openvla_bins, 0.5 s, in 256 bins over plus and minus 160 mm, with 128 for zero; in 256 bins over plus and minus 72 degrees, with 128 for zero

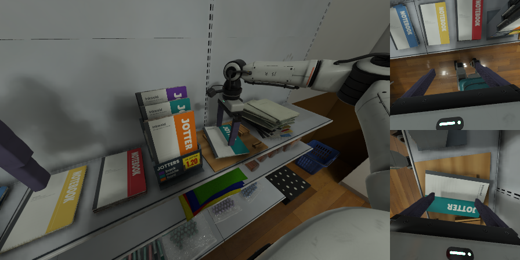R 133 12 582, 0 81 59, -21 -58 79, 128. L -270 83 146, 0 81 59, 88 -28 38, 128. Base. Head -28 36. Camera 416, 0 -81 -59

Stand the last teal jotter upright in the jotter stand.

129 139 138 128 129 128 255 128 128 128 128 128 128 255 128 128 128 128 128
